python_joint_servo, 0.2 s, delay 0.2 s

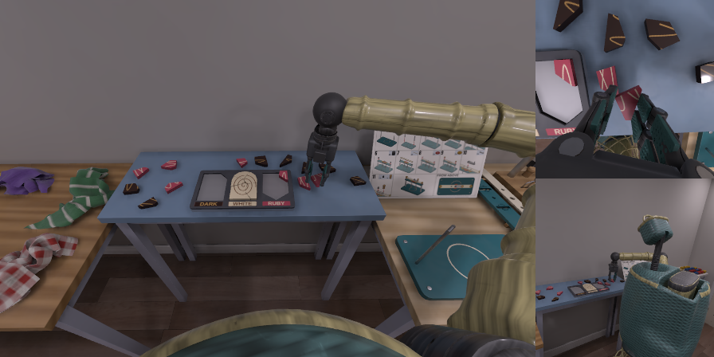R joints 110 68 72 124 -84 -86 90, 596 -325 69, 1 0 -100, -58 -82 0, 35. Torso joints 573. Head -16 44. Camera 129 -25 566, 69 -20 -69, -28 -96 0
arm.servo_j([1.916, 1.190, 1.258, 2.163, -1.467, -1.506, 1.566])
arm.gripper.move(0.035)
torso.move(0.573)
head.move(-0.281, 0.763)

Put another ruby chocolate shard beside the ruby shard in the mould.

arm.servo_j([1.901, 1.004, 1.262, 2.172, -1.448, -1.455, 2.192])
arm.gripper.move(0.031)
